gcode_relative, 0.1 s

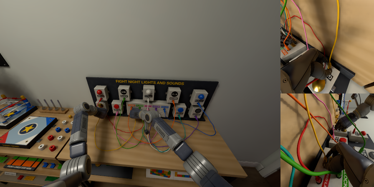R 703 90 56, 79 1 -61, -2 100 0, 5, tips 15 33 124, 16 62 125, 6 43 72, -10 40 62, -21 39 56. L 701 372 54, 81 33 -49, 1 82 57, 5, tips 15 -33 124, 15 -61 125, 6 -44 72, -10 -41 63, -22 -40 57. Base. Camera 124 9 627, 84 7 -54, 8 -100 0

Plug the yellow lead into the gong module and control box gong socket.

T1 G91 G1 X0.0 Y0.0 Z0.0 A0.0 B0.0 C0.0 S9.3
T1 M100 (middle) 0.0 -0.1 1.3
T1 M100 (ring) 0.0 0.0 1.0
T2 G91 G1 X-0.1 Y-0.4 Z0.5 A0.0 B0.0 C0.0 S9.3
T2 M100 (ring) 0.1 0.1 1.3
